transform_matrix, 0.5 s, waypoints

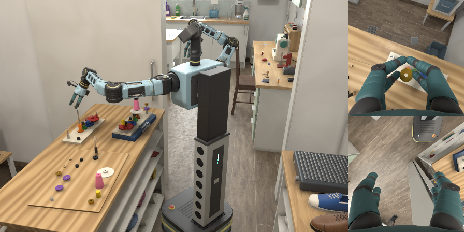R 392 -330 397, 0 0 -100, 0 100 0, 112, tips 19 -66 131, 19 66 131, -19 66 131, -19 -66 131. L 532 567 216, 30 43 -85, 83 -56 0, 0, tips 19 7 130, 19 -6 130, -19 -19 131, -19 22 131. Base. Camera -1185 1294 979, 67 -61 -43, -67 -74 -1
right matrix: -1.000 0.000 -0.001 0.392 0.000 1.000 -0.002 -0.330 0.001 -0.002 -1.000 0.397; gripper: 0.112; thumb: 0.019 -0.066 0.131; index: 0.019 0.066 0.131; middle: -0.019 0.066 0.131; ring: -0.019 -0.066 0.131
left matrix: 0.480 0.826 0.296 0.532 0.703 -0.564 0.433 0.567 0.524 0.000 -0.852 0.216; gripper: 0.000; thumb: 0.019 0.007 0.130; index: 0.019 -0.006 0.130; middle: -0.019 -0.019 0.131; ring: -0.019 0.022 0.131
base: 0.000 0.000 0.000

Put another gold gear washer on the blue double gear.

right matrix: -1.000 0.000 -0.002 0.392 0.000 1.000 -0.002 -0.330 0.002 -0.002 -1.000 0.396
left matrix: 0.546 0.766 0.340 0.600 0.653 -0.643 0.400 0.509 0.525 0.004 -0.851 0.149; thumb: 0.019 0.006 0.130; index: 0.019 -0.002 0.129; middle: -0.019 -0.014 0.129; ring: -0.019 0.015 0.129
